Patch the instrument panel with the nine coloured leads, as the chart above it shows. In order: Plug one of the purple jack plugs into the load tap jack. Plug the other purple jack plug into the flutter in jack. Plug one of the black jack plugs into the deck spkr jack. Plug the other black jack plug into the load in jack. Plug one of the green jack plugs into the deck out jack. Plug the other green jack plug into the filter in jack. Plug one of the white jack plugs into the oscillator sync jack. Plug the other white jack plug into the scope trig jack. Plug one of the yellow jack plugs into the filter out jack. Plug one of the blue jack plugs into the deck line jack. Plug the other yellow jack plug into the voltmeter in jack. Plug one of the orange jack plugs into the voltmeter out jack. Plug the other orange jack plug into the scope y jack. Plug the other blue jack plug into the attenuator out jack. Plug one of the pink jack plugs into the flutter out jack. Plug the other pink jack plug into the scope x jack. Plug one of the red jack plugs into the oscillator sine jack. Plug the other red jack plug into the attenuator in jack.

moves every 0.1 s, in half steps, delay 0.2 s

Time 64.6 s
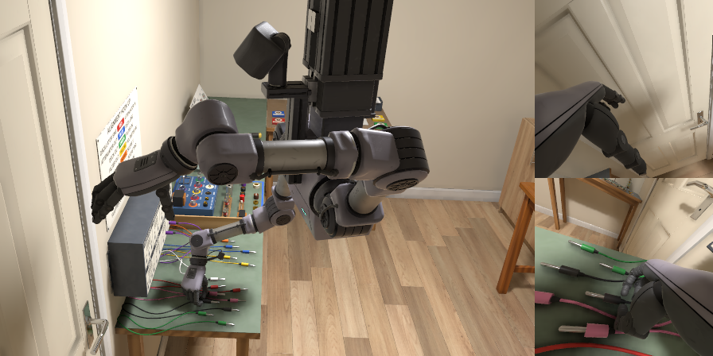C528 R453829625519598498463506407006t516531608i522561609m505543574r489540566l473537560e519741647 L447623449483598514598516508096t515512623i526395624m505394625r484394622l460398603e557595453

Ri500501500
Rt500501500i500499500
R500502500500502500500t500504500i500496500
R498502501t500505500
R501502502500504500500i500496500
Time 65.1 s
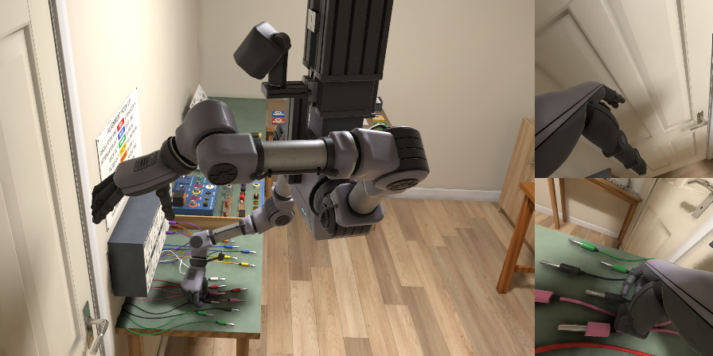C528 R453829625519598498463506407005t516532608i522561609m505543574r489540566l473537560e519741647 L447623449483598514598516508096t515512623i526395624m505394625r484394622l460398603e557595453

Ri500496500
R500502500500504500500t499503500i499496500
Ri500496500
R500502500500504500500t500500499i500499500
R502500499t501506497i500495497m500500498r500500498l500500498
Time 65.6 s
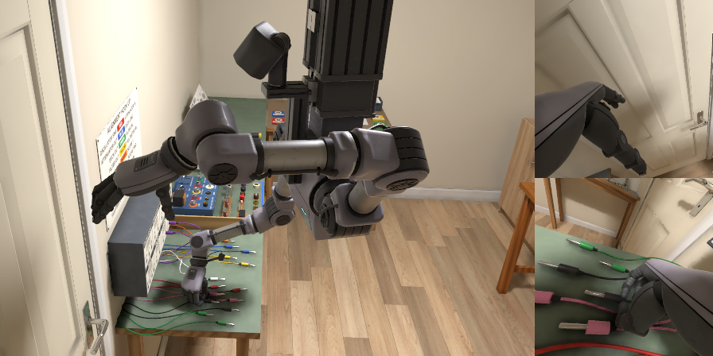C528 R452829625519598498460506408000t516536608i522554609m505543574r489540566l473537560e520740647 L447623449483598514598516508096t515512623i526395624m505394625r484394622l460398603e557595453

R508482499499504498500t501510495i499491494m500500497r500500497
R515460499497508497500i499491495m500500497l500500497
R517454501494522487500t501505498i500495497m500500497r500500497
R513460502491536473500i500496498m500500497r500500497l500500498
R509464501488550464500t502506498i500494497m500500497l500500498
